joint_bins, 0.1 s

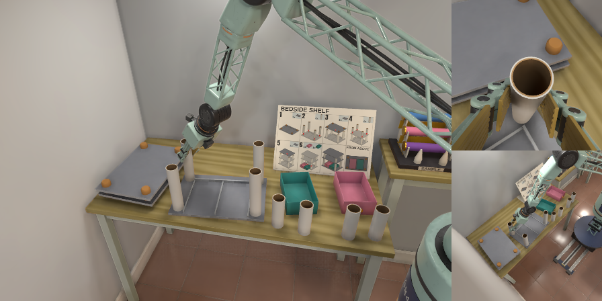R joints 34 59 98 -1 -15 1, 874 -559 146, 52 -34 -79, -55 -83 0, 43. Torso joints 218. Base. Camera 418 496 876, 22 -82 -54, -97 -23 -5

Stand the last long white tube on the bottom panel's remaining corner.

128 128 128 128 128 128 60 128 128 128 128
